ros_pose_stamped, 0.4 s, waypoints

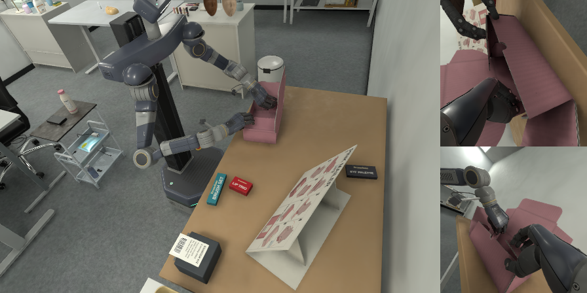R 470 -34 862, 24 66 -71, 40 60 69, 34, tips 17 26 123, 21 75 125, 4 77 125, -13 73 121, -28 75 109. L 526 165 838, 61 45 -65, -52 85 10, 0, tips 15 -40 124, 22 -53 126, 3 -52 124, -13 -46 120, -28 -49 109. Base. Camera 906 -851 1694, -41 55 -72, 87 48 -13
right_pose: {position: {x: 0.4696, y: -0.0338, z: 0.8621}, orientation: {x: 0.241, y: 0.893, z: 0.378, w: 0.035}}
right_gripper: {position: 0.0345}
right_thumb: {thumb_x: 0.0167, thumb_y: 0.0260, thumb_z: 0.1235}
right_index: {index_x: 0.0207, index_y: 0.0745, index_z: 0.1248}
right_middle: {middle_x: 0.0042, middle_y: 0.0766, middle_z: 0.1251}
right_ring: {ring_x: -0.0125, ring_y: 0.0734, ring_z: 0.1214}
right_little: {little_x: -0.0276, little_y: 0.0747, little_z: 0.1087}
left_pose: {position: {x: 0.5256, y: 0.1646, z: 0.8384}, orientation: {x: -0.229, y: 0.880, z: 0.156, w: 0.385}}
left_gripper: {position: 0.0000}
left_thumb: {thumb_x: 0.0155, thumb_y: -0.0403, thumb_z: 0.1240}
left_index: {index_x: 0.0218, index_y: -0.0526, index_z: 0.1260}
left_middle: {middle_x: 0.0031, middle_y: -0.0517, middle_z: 0.1239}
left_ring: {ring_x: -0.0126, ring_y: -0.0462, ring_z: 0.1205}
left_little: {little_x: -0.0280, little_y: -0.0493, little_z: 0.1094}
base: {forward: 0.0000, left: 0.0000, turn_left: 0.000}

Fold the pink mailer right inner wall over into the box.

right_pose: {position: {x: 0.4733, y: -0.0338, z: 0.8588}, orientation: {x: 0.237, y: 0.900, z: 0.365, w: 0.032}}
right_gripper: {position: 0.0452}
right_thumb: {thumb_x: 0.0148, thumb_y: 0.0173, thumb_z: 0.1240}
right_index: {index_x: 0.0207, index_y: 0.0791, index_z: 0.1253}
right_middle: {middle_x: 0.0042, middle_y: 0.0802, middle_z: 0.1250}
right_ring: {ring_x: -0.0125, ring_y: 0.0763, ring_z: 0.1214}
right_little: {little_x: -0.0276, little_y: 0.0772, little_z: 0.1097}
left_pose: {position: {x: 0.5257, y: 0.1646, z: 0.8308}, orientation: {x: -0.228, y: 0.886, z: 0.156, w: 0.373}}
left_thumb: {thumb_x: 0.0197, thumb_y: -0.0713, thumb_z: 0.1080}
left_index: {index_x: 0.0187, index_y: -0.0298, index_z: 0.1142}
left_middle: {middle_x: 0.0048, middle_y: -0.0448, middle_z: 0.1201}
left_ring: {ring_x: -0.0131, ring_y: -0.0498, ring_z: 0.1229}
left_little: {little_x: -0.0278, little_y: -0.0500, little_z: 0.1094}
